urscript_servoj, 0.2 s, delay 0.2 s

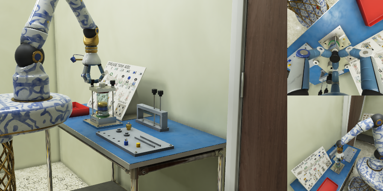R joints -19 20 12 118 -6 43 9, 401 186 191, -1 -1 -100, 90 43 -1, 19, tips 0 -18 131, 15 8 131, -15 10 132. Torso joints 582. Base. Camera -327 -1491 472, 51 84 -19, 85 -52 0
servoj([-0.3257, 0.3419, 0.2047, 2.0618, -0.1042, 0.7589, 0.1509])
rq_move(221)
set_thumb([0.000, -0.018, 0.131])
set_index([0.015, 0.008, 0.131])
set_middle([-0.015, 0.010, 0.132])
set_torso([0.582])
set_base([0.000, 0.000, 0.0000])

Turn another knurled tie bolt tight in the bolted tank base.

servoj([-0.4940, 0.3337, 0.0153, 2.0662, -0.0180, 0.7500, 0.9994])
rq_move(248)
set_thumb([0.000, -0.002, 0.120])
set_index([-0.008, -0.003, 0.112])
set_middle([0.007, -0.005, 0.111])
